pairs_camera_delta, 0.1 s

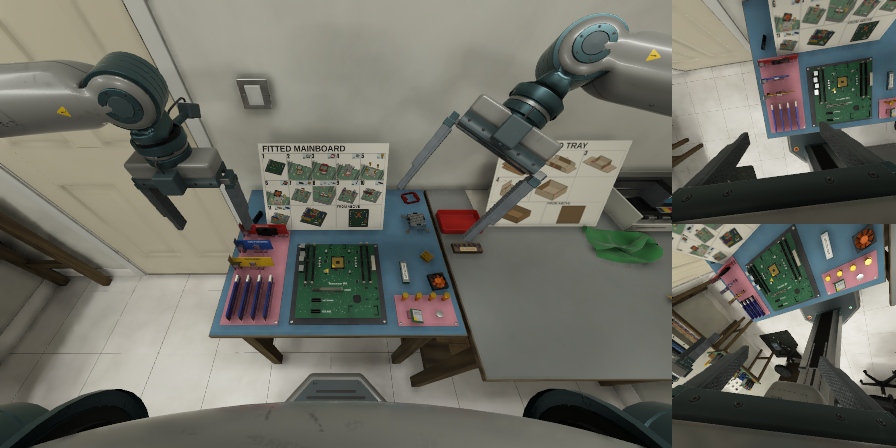R 171 -27 416, -56 74 38, 75 64 -15, 128. L -253 -3 505, 0 62 79, 100 0 0, 128. Base. Head 0 52. Camera 722, 0 -61 -79

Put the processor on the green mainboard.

R: position x=+22 y=+15 z=+26 rotation rx=+9.4 ry=+0.4 rz=-10.8 | L: position x=+0 y=+0 z=+0 rotation rx=+0.0 ry=+0.0 rz=+0.0
